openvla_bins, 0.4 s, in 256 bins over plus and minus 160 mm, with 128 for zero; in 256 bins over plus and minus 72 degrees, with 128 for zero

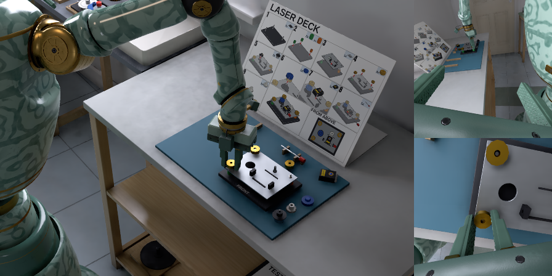R 60 62 1668, 0 76 65, 91 27 -31, 24. L -466 -324 1814, 72 59 -36, -68 70 -21, 110. Base. Camera 1195, 0 -76 -65

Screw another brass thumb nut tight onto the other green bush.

128 128 128 128 113 115 86 128 128 128 128 128 128 255 128 128 128
